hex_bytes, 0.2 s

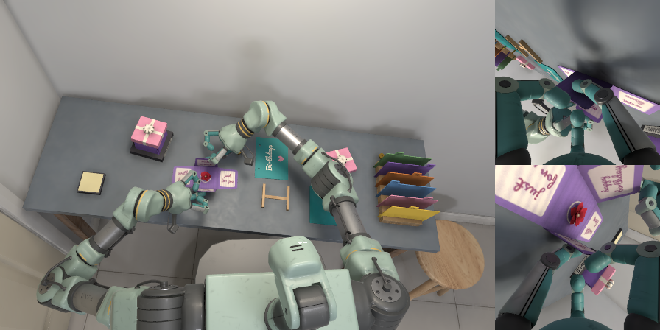R -12 1085 544, -67 67 -32, -71 -71 -2, 10, tips 0 0 147, 17 9 108, -17 10 108. L -24 1087 424, 64 65 41, -67 74 -12, 9, tips 0 0 147, 16 -10 108, -17 -9 108. Base. Camera 1929, 10 90 44, 99 -11 0

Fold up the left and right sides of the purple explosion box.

74579E7A889D74C7B0ED880080080080080080080080080089E86F7926F78C1824EE4800800800800800800800800800800800800
